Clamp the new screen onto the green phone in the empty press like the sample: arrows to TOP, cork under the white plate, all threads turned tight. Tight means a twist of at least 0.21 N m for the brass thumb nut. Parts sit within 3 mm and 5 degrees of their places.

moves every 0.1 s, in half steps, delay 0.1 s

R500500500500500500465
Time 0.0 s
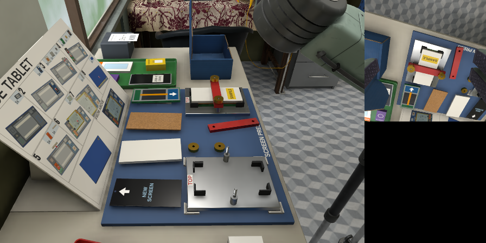C539 R556561436500600500529500404120e540529352

R477510493500502500500
R441526486500506500500
R411540476500510500500
R399546473500512500500
R397546473500510500500
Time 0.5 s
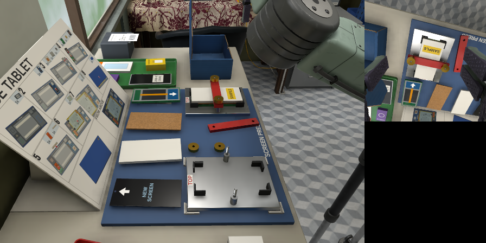C539 R544566432500600500524500403097e538534348

R394546474500510500500
R394546476500510500500
R397548479499512502500e495518479
R394550484499512502500e500504489
R393550488501512503500
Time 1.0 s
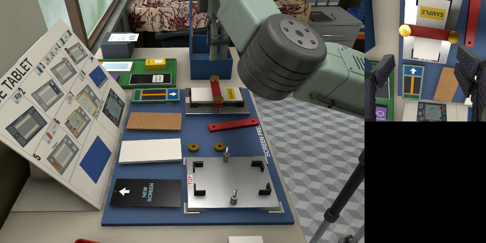C539 R517579426501600500514500401085e534543341

R395552500501510503500
R398556514501510503500
R406564526499510502500
R417574532
R439584530
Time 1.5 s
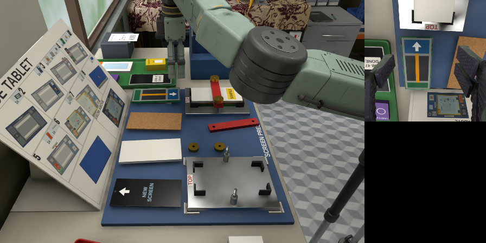C539 R491594428501600499505499400085e532549348

R462590521501502503500
R480574512
R493534506
hold
hold
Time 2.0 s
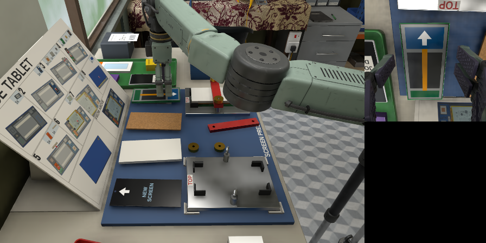C539 R484610431500600500504500400085e530559355

hold
R500500500
R500504500
R500524500500498500500
R500540500
R500538500
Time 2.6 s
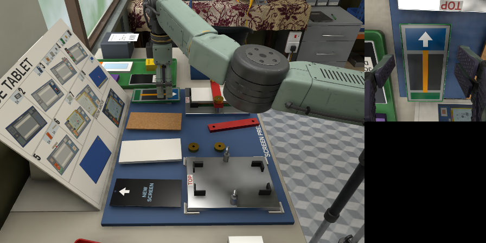C539 R484612431500600500505500400085e530559354

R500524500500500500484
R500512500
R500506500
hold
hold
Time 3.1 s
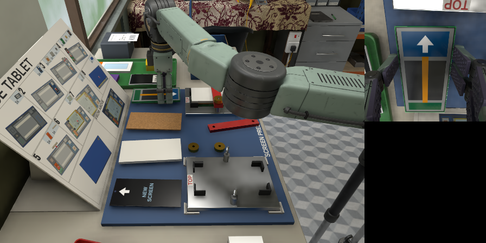C539 R484617431500600500505500400073e530562354

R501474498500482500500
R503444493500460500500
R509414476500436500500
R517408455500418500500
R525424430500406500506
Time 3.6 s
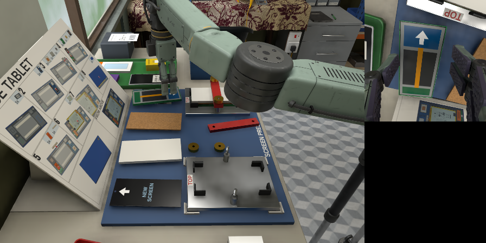C539 R485605428500600500537500407073e530557352

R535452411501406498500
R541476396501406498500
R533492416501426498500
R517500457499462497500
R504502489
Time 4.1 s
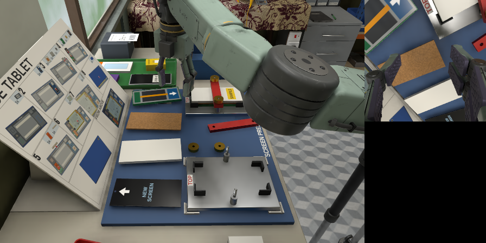C539 R493595407499600501590501457069e534548329

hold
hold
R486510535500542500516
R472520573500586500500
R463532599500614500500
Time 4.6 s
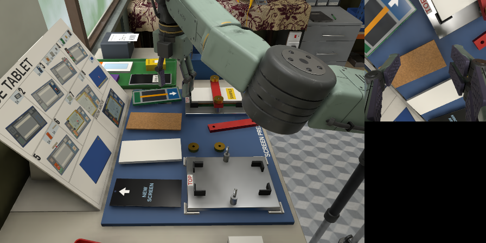C539 R492596411500600500582500442074e534549330

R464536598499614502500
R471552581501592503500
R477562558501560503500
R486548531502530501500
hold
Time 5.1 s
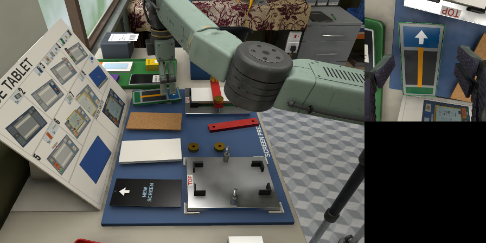C539 R484608430500600500520500402085e530557353

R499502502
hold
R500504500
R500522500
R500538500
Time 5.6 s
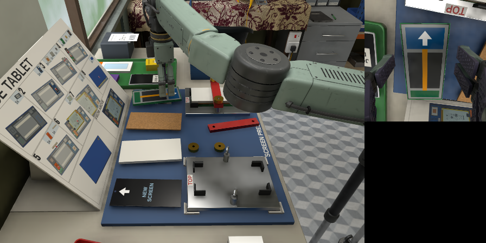C539 R484610431500600500518500402085e530558354

R500538500
R499526502500500500481
R502514501
R502506501
R500502500
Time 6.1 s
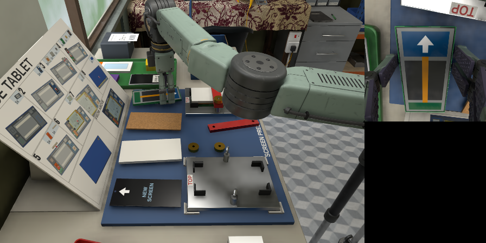C539 R484617431500600500518500402075e530562353

hold
hold
R500474500
R502446494500490500500
R509422476500454500500
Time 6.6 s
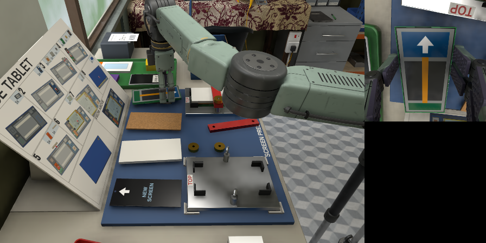C539 R484614431500600500518500402073e530561353

R519418452500418500500
R528436423500396500500
R535462404500392500500
R540486393501390498500
R543494390499390497500
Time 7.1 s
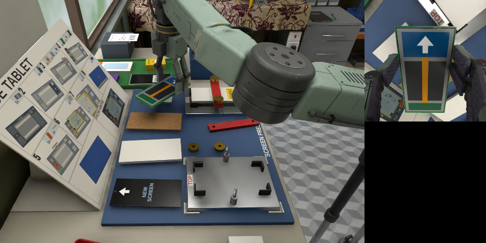C539 R490599415499600501581501442073e532551338

R542500392499390497500
R542500394499390497500
R540500391501390498500
R542498392501392498500
R543500390499390497500
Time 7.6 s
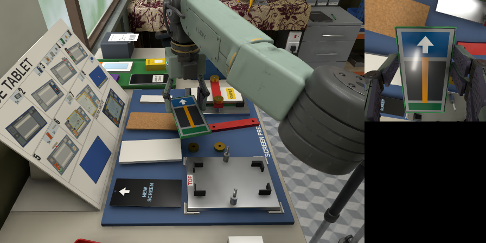C539 R501599388499600501594501533073e542546310

R543500390498390499500
R542500394499392497500e572492414
R542500392501392498500e574510415
R542508394501404498500e578510421
R537520401498422499500e579500434
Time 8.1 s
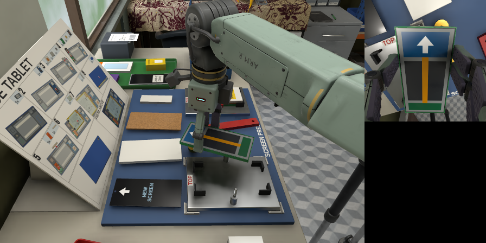C539 R512599360499600501527499596073e560542287

R529544425498452499500
R517562457499482497500
R507550481
R501520496500500500500
hold
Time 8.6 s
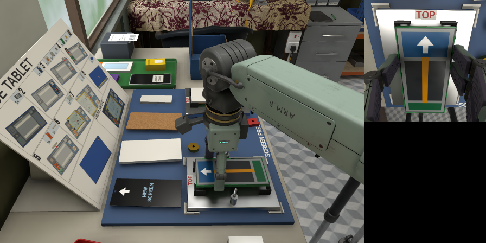C539 R517610346500600500498500600073e573546276

hold
R500512500
R501524498
R501530498
R500524500
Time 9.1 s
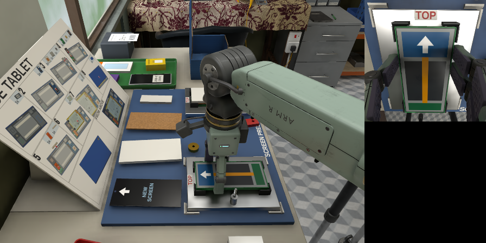C539 R517613346500600500498500600073e573547275

R500514500
hold
hold
R500502500500502500510
R500502500500502500507
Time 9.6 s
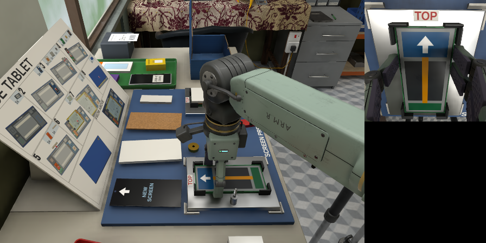C539 R517616346500600500498500600073e572548275

hold
hold
R500480500
R498448499
R478430496500500500505
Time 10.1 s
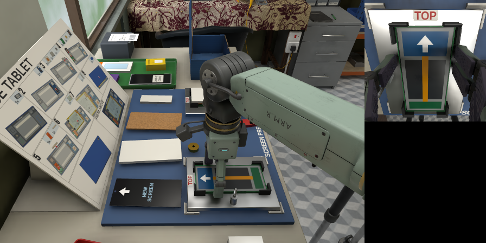C539 R517613346500600500499500600080e572548275

R445438492
R417458487
R404480486501502498500
R399492484500504500500
R399500484
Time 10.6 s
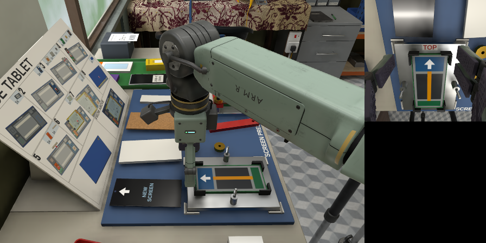C539 R500602344501600500500500600085e566544281

R397506483
R399512484499502502500
R409526486
R433546491
R458548492
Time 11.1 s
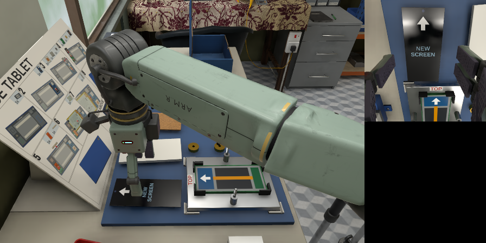C539 R475605340501600500501500600085e553548292

R483528495
R496508499499502502500
hold
hold
R499522502
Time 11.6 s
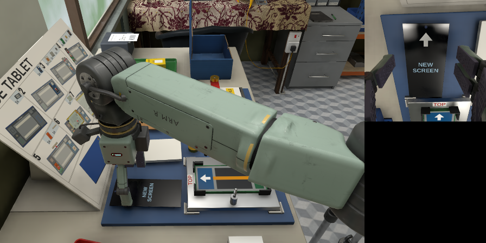C539 R472610339500600500502500600085e550552294

R499542502
R499544502
R500530500
R500514500
R500506500
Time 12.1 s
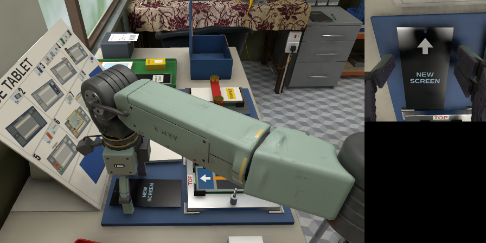C539 R472618339500600500502500600085e550555293

hold
R500500500500500500480
hold
hold
hold
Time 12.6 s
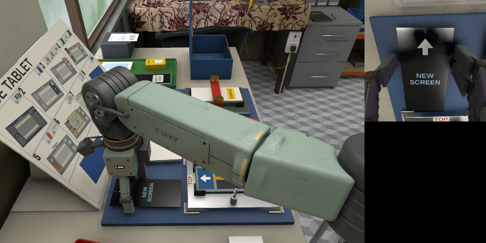C539 R472618339500600500502500600074e550555293

hold
hold
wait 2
R504478501
R512458503
R538446506
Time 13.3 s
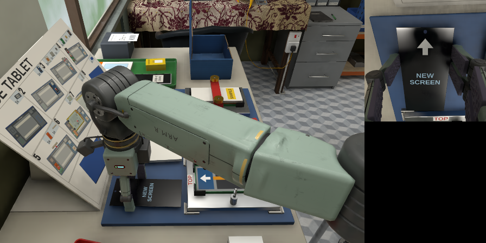C539 R472617339500600500502500600070e550555293

R567450511500498500500
R587466513
R596482514501498498500e550484455
R599494515501496498500e549490457
R599498515e547490462
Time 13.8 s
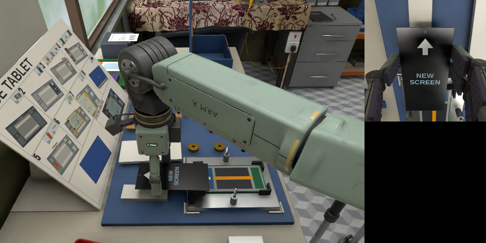C539 R489607342499600500501500600070e559547285

R599502515
R596506514501498498500
R583518513
R565528510501498498500
R536524506
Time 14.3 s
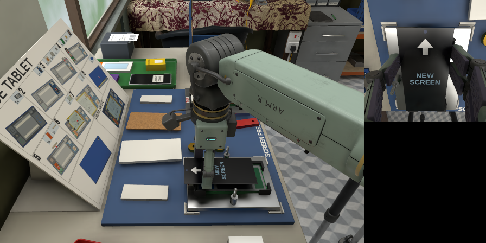C539 R512608346499600500499500600070e571545277

hold
hold
hold
R500510500
R500520500
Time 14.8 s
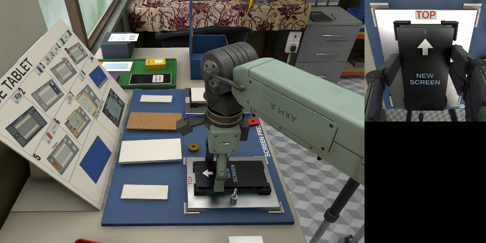C539 R517611346500600500498500600070e573546275

R502518501
hold
R499500502
hold
R500500500500500500510
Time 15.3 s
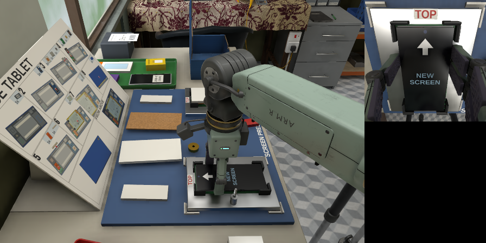C539 R517614347500600500498500600070e573547275

R501500498500500500507
hold
hold
hold
hold
R499492502
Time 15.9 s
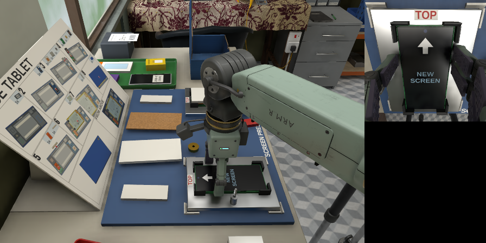C539 R517614346500600500498500600077e573547275

R499486502500500500469
hold
R501498498
R501504498
hold
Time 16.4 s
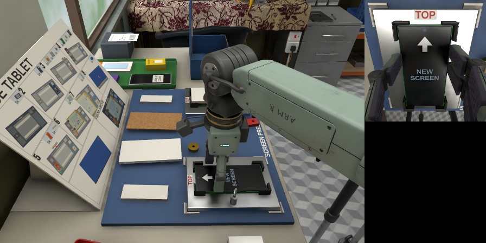C539 R517612346500600500498500600062e573546275

R500506500
R500506500
R502504501
R504502501
hold
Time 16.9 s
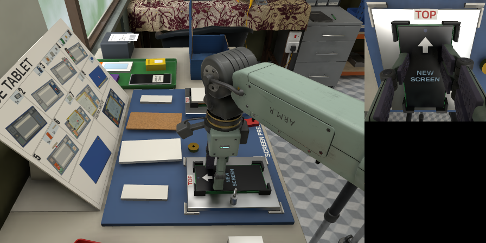C539 R517613346499600500498500600046e573547275

hold
hold
R498462506
R490424513500500500539
R472406532
R452418552
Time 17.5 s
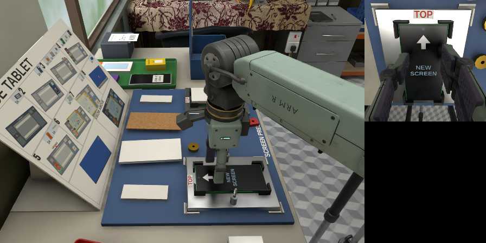C539 R517606348499600500498500600046e573543276

R436448571
R427472583499502497500
R423490588500502500500
R420498589499504502500
R420502589
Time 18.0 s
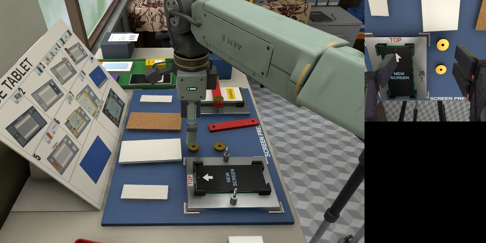C539 R501593365501600500499500600085e556537294

R422502590
R420504589502502501500
R421510587
R425530582501504503500
R434550575
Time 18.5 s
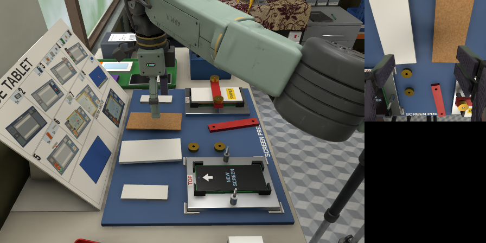C539 R481594388501600500501500600085e539541320

R452574552
R471584530499502502500
R488562508
hold
hold
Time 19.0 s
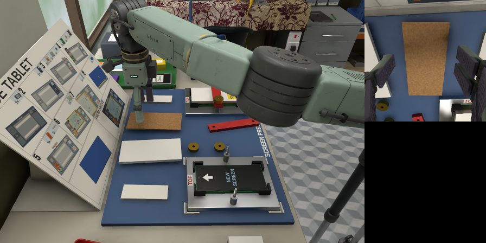C539 R471609400501600500504500600085e533551334

R500500500
R500504500
R500522500
R500540500
R499544502
